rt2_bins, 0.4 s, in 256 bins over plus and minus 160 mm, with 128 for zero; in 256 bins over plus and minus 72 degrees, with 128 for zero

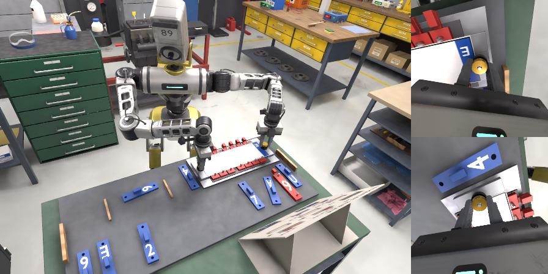R 385 113 66, 0 0 -100, -98 -20 0, 28. L 249 437 65, 0 0 -100, 4 100 0, 28. Base. Camera 1161 13 860, -77 11 -63, 8 99 7

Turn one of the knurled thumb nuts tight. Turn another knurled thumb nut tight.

0 128 128 128 128 128 183 155 128 128 128 129 128 183 155 128 128 128
